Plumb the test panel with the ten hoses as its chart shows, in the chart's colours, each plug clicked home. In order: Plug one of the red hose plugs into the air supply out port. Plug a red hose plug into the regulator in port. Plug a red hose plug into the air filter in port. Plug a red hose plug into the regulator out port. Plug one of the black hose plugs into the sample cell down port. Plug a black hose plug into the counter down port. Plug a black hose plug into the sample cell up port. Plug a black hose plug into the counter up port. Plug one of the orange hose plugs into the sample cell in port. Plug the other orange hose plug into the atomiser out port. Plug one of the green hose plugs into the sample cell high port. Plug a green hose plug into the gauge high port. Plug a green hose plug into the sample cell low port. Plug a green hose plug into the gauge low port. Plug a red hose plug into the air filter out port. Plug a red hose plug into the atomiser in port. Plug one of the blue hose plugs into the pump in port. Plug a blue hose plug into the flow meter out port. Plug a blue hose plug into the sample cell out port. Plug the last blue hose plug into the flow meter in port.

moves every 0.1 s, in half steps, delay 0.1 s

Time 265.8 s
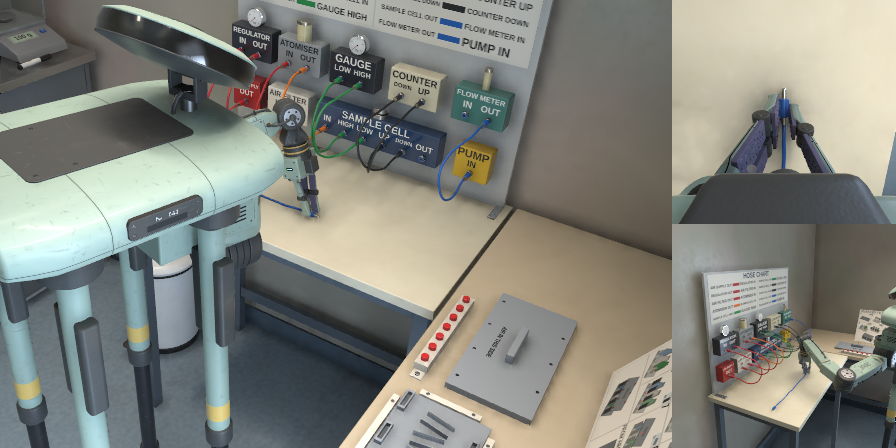C533 R501736639525596485450500413011e409704608

R502484500
R506470498502498500500
R514462495504494498500
R532460492506488496500e508472508
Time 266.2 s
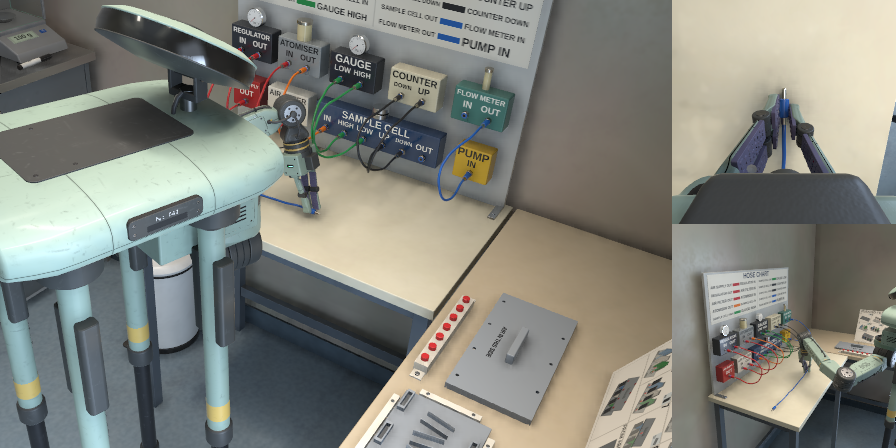C533 R502731639525596487451501413011e410702609

R551462487508480496500
R569468482512474495500
R579476480516470495500
R583478480516466495500e541464524
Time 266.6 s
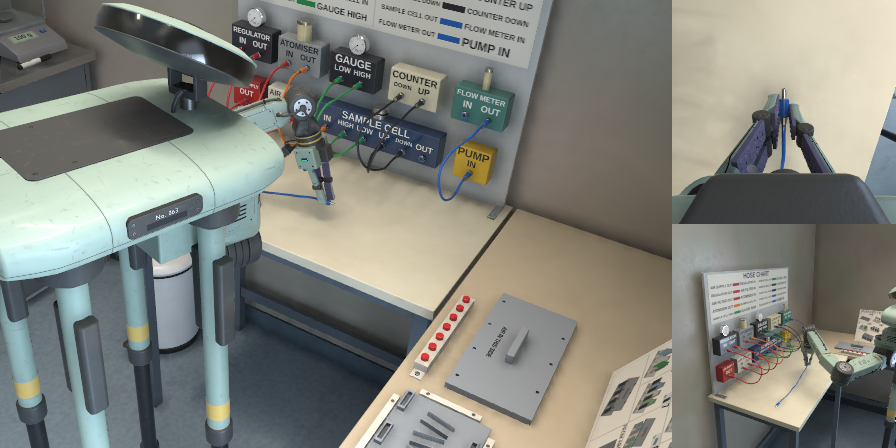C533 R514724636529596498466509406011e416695613

R583480480516466495500e551456525
R579484486514466495500e553454523
R574490492512464495500
R566496497508464498500
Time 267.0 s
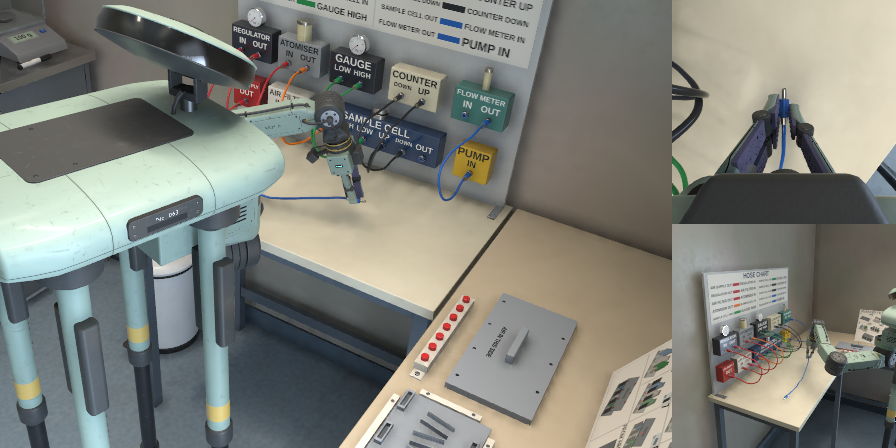C533 R530720633530594515488519403011e425687617

R564498499506464498500
R562502503504462498500
R562502503504462498500
R558500505504462500500
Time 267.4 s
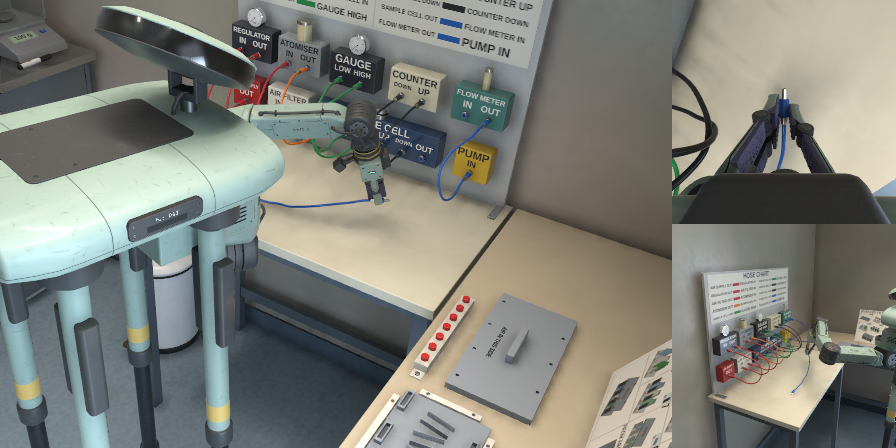C533 R546720633524593528519524405011e445679623

R553498511506462502500e578466504
R545496524506464502500
R538492534504464502500
R526488547504464502500
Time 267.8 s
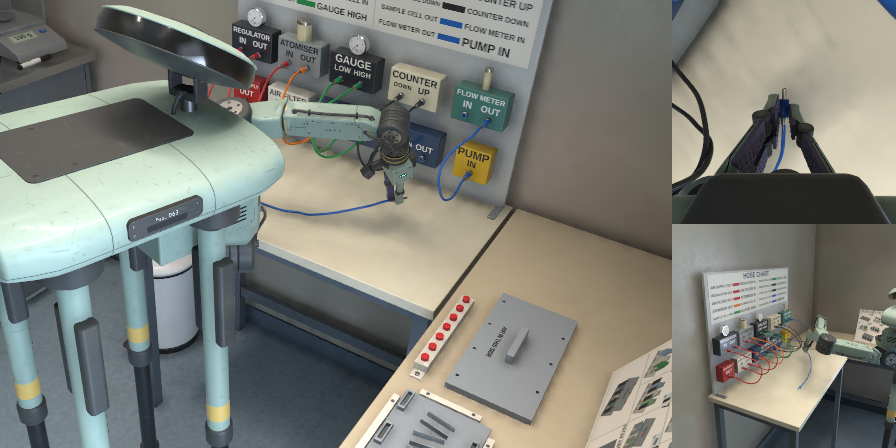C533 R556720635515592536542527413011e457674623

R521484557504462502500
R517484559504462502500
R517484559504464504500e554482489
R517484559504464504500
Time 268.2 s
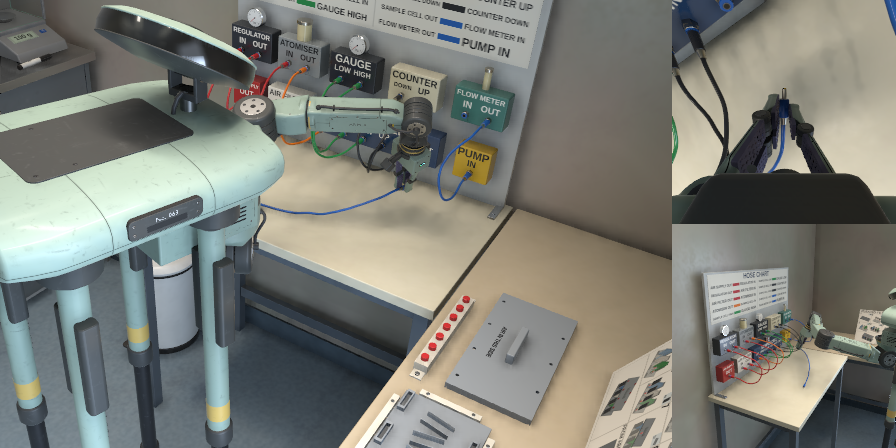C533 R561717647503591541564530429011e470672622

R517484559504464504500
R519488557504470504500
R519490551502480502500
R518494541502488500500
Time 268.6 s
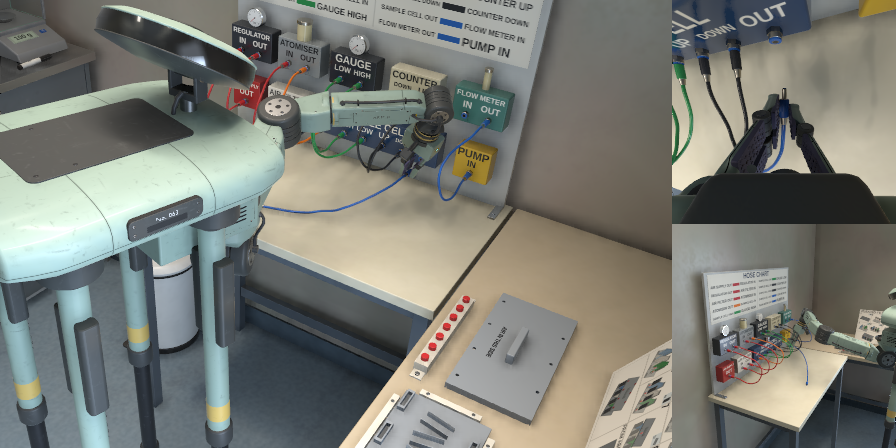C533 R565714660489590542579533448011e483670619

R516498531
R511500521502500500500
R507500514
hold
